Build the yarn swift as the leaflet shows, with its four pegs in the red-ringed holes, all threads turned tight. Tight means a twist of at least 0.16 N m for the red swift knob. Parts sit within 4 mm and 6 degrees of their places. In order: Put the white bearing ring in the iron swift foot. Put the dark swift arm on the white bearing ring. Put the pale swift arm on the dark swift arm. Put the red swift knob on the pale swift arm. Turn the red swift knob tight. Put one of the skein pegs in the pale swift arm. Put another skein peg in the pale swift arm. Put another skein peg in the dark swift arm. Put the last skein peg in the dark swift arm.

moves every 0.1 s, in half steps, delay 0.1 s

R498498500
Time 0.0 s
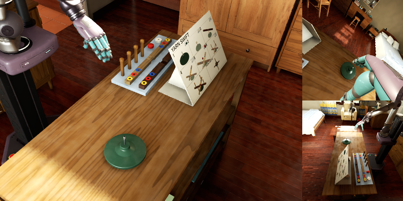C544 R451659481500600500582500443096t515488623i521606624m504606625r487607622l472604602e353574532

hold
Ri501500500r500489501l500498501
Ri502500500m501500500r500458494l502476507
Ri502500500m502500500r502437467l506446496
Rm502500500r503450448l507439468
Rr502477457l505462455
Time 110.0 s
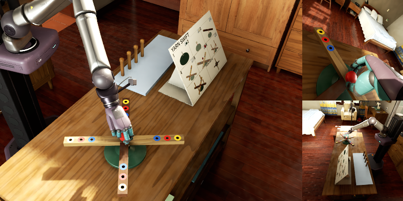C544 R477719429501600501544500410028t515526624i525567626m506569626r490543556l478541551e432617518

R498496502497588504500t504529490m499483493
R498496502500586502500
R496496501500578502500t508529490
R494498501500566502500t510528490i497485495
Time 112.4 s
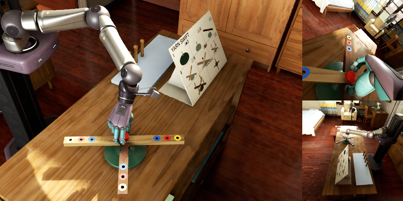C544 R477719429500600499464499407046t514516624i524578626m506578625r490540565l478540558e445654535

R496426520500490500500l501500501e493456527
R494416542500478500500e488440553
R491430576500462500500e477428587
R488452604500448500500l500499501e464420609
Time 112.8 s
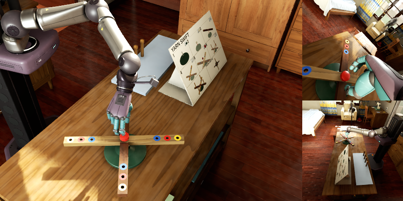C544 R477707433500600499472499404046t515516624i524577626m506578625r490540566l479540559e444647539

R487474622502440500500e451414617
R486484626500436500500
R484490625500436500500
R484492625500436500500
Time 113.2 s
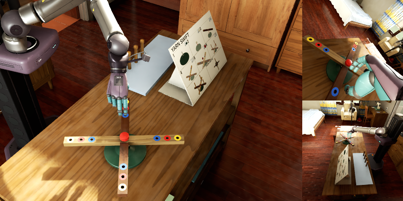C544 R475702454500600500507499400046t515516624i524577626m506578625r490540566l478539560e436633558

R484494625500436500500
R486496626500436500500e406388531
R486496626500436500500
R486494626502436502500
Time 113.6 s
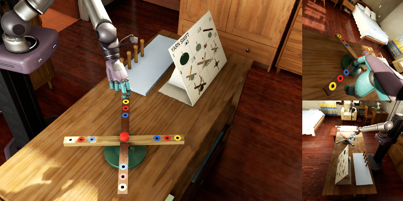C544 R473701475501600499543499410046t515516624i524577626m506578625r490540566l478539560e421613568

R486494624502436502500
R486494624502434500500
R486496624500434500500
R486494626500436500500
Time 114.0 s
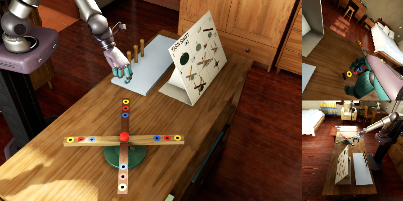C544 R471701497500600500574500433046t515516624i524577626m506578625r490540566l478539560e404594564

R486494626500436500500
R486494626502436500500
R486496624502436498500
R486498624502436498500
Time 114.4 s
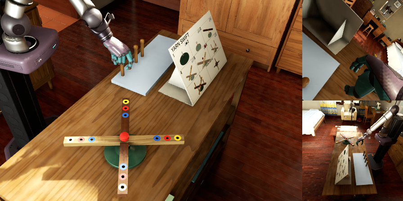C544 R469700519500600499594500466046t515516624i524577626m506578625r490540566l478539560e390582550

R487504620502438498500
R488510614500442500500
R488520591500452500500
R491526568502466500500
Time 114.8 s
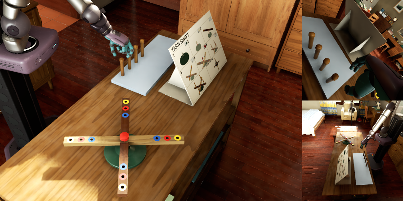C544 R467701539500600499600500501046t515516624i524577626m506578625r490540566l478539560e386579535

R495522538504480501500
hold
hold
hold
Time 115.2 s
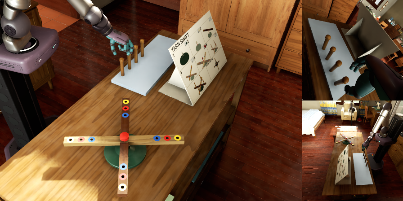C544 R466705546500600500599500513046t515516624i524577626m506578625r490540566l478539560e391580527

hold
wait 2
R497500495
R495500495
hold
